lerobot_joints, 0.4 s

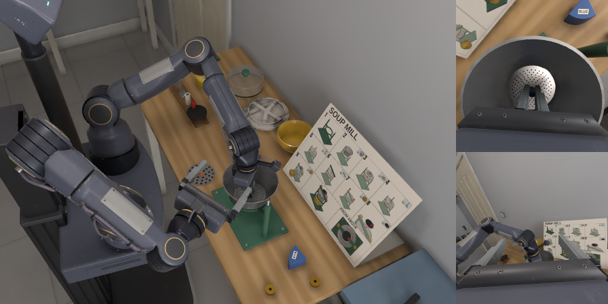R joints 36 -20 -18 127 66 86 69, 316 -277 426, 72 69 -7, 67 -72 -20, 110. L joints -8 70 51 87 109 -70 43, 444 -116 112, 9 -7 -99, -64 -77 0, 11. Torso joints 538. Base. Camera 152 -863 1225, 19 63 -76, 96 -28 0
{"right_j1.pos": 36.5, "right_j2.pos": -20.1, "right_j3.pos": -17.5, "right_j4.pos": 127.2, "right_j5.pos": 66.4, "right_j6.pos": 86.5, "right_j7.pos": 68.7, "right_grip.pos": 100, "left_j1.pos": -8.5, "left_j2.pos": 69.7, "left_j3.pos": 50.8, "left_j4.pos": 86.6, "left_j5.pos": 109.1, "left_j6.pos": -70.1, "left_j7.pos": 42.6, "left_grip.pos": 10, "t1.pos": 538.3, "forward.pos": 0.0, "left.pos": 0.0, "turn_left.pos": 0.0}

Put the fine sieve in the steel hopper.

{"right_j1.pos": 36.5, "right_j2.pos": -20.2, "right_j3.pos": -17.5, "right_j4.pos": 127.3, "right_j5.pos": 66.4, "right_j6.pos": 86.4, "right_j7.pos": 68.9, "right_grip.pos": 64, "left_j1.pos": -8.4, "left_j2.pos": 69.9, "left_j3.pos": 50.7, "left_j4.pos": 86.5, "left_j5.pos": 109.1, "left_j6.pos": -70.0, "left_j7.pos": 42.4, "left_grip.pos": 43, "t1.pos": 538.3, "forward.pos": 0.0, "left.pos": -0.1, "turn_left.pos": 0.0}
